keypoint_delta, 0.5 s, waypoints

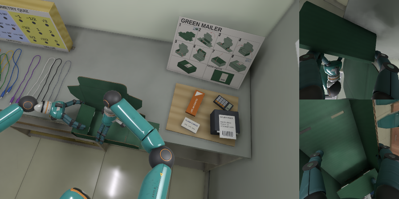R -170 974 285, -17 95 -26, -51 -31 -80, 126, tips 0 -75 146, 12 73 147, -12 75 146. L -300 948 354, 86 51 -1, -11 21 97, 125, tips 0 71 145, 12 -70 147, -12 -73 147. Base. Camera 1855, 2 91 42, 100 -3 0

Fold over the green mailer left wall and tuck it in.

R504510505494500482498497504t500504502i500498501m500484505 L505482479447535468484551599t500465505i500526504m500527506 B500500500
